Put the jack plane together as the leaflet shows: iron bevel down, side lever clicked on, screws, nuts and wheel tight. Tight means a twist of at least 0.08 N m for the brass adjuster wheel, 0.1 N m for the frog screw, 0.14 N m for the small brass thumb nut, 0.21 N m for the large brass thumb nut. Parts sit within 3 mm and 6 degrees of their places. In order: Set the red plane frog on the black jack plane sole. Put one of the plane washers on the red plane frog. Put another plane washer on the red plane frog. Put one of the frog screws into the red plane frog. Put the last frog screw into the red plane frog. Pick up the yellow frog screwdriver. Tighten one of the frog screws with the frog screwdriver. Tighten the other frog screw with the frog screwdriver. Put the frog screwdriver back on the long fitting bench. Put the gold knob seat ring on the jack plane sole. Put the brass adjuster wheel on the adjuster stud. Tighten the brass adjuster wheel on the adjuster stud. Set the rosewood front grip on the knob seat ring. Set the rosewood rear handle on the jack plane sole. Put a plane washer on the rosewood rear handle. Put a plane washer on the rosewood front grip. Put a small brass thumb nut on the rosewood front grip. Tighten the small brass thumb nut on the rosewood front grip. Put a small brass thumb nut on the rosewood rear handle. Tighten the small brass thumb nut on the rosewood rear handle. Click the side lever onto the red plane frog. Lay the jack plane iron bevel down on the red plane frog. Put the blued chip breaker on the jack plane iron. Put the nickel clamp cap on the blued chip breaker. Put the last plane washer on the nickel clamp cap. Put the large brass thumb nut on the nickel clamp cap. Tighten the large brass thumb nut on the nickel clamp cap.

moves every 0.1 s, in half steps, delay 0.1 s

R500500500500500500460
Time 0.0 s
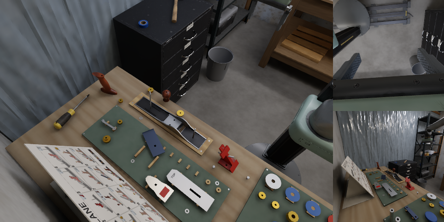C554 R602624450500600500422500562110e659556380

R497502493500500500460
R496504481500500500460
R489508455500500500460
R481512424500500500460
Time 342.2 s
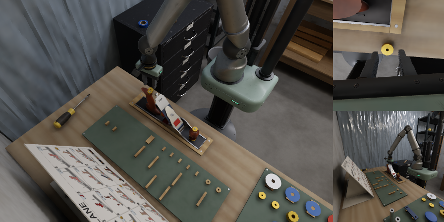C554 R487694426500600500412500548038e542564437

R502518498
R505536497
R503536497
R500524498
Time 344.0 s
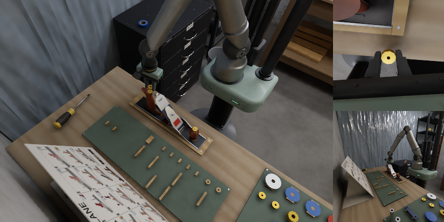C554 R488695425499600500412500548026e542564436

R517408479506490499500
R529424459514478503500
R541444443525460505500
R547460434536444506500
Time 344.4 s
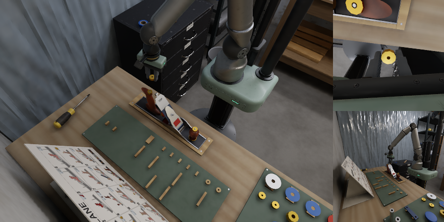C554 R492675420498600505408497540026e558558439

R551474427540440506500
R554478422537442508500
R554480420535444508500
R554480420536444506500
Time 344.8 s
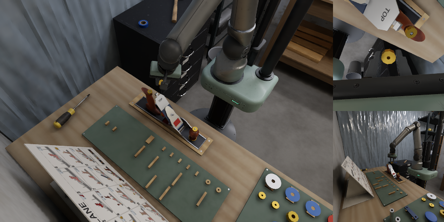C554 R503668404485594529401486494026e565557434

R553480417536444506500
R553480415535442508500
R550482419537440508500e491514449
R545490422538442506500e487518444
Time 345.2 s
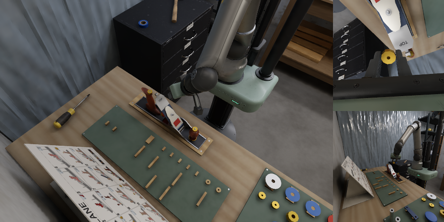C554 R515663386464583543415489449026e566558425

R536520436528458504500
R526548454516476503500
R501566488506488501500
R481570514
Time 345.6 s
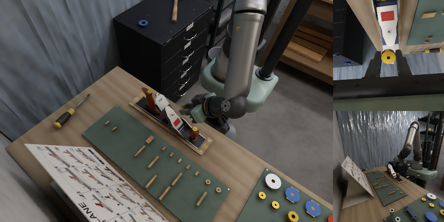C554 R523667371446571545436500423026e562564411

R477550520
R485524511
R494508507
hold
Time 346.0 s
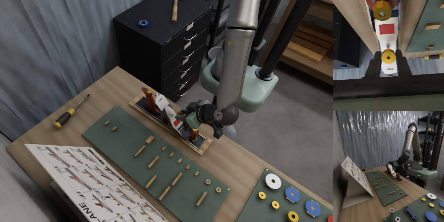C554 R519677374445571544438501422026e558567407

hold
hold
R490510506
R483520515500500502500
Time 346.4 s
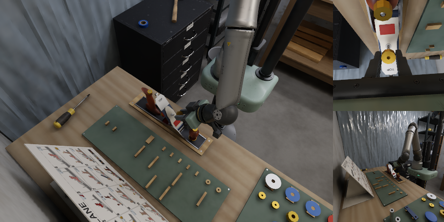C554 R519678375445571544438501422026e558567407

R482522517
R485516511
R488512508
R492510507
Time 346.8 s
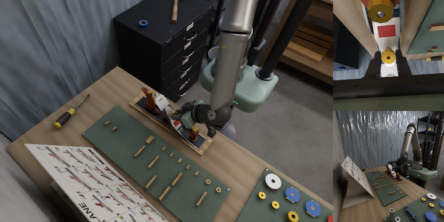C554 R515682378445571544438500422026e556568405

R495510505
R493508505
R495504503
hold
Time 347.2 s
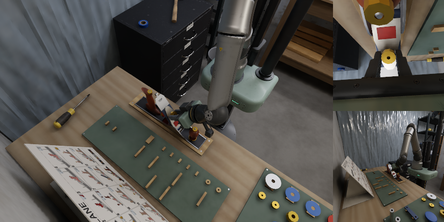C554 R514684379445571544438500422027e555569405

hold
R500500500500498500515
R500500500500498500504
hold
hold
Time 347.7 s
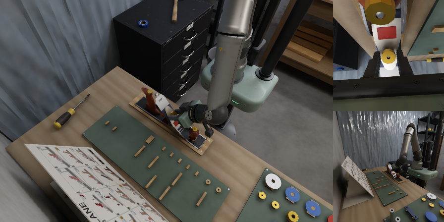C554 R514684379445571544438500421030e555569405

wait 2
R494486511500502500500
R486476517
R486482509
R491498492502500500500
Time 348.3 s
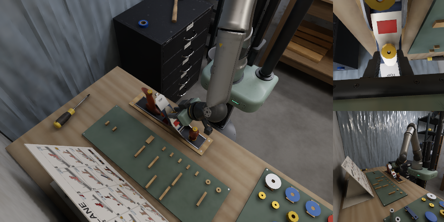C554 R512682381445571544438500422031e556567407

R511524476
R531544472
R529534482
R514508503
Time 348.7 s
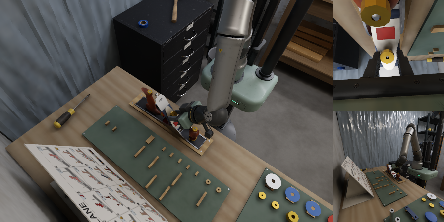C554 R514686378445570545437501422032e554570402

R489476524
R469458528
R472468516
R485492495
